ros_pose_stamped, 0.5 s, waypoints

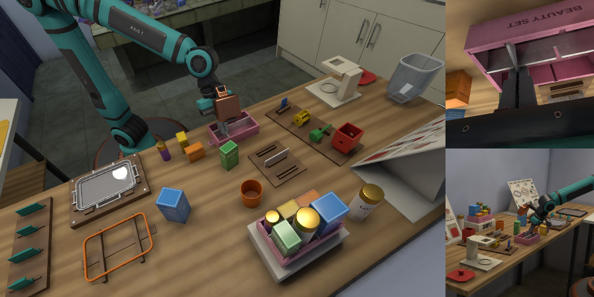R 515 319 844, 44 0 -90, 1 100 0, 2. Camera 1004 114 1361, -61 24 -76, 46 88 -10
pose: {position: {x: 0.5145, y: 0.3189, z: 0.8442}, orientation: {x: 0.006, y: 0.974, z: -0.001, w: 0.227}}
gripper: {position: 0.0017}

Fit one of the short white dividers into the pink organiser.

pose: {position: {x: 0.5145, y: 0.3191, z: 0.8411}, orientation: {x: 0.006, y: 0.974, z: -0.001, w: 0.227}}
gripper: {position: 0.0137}
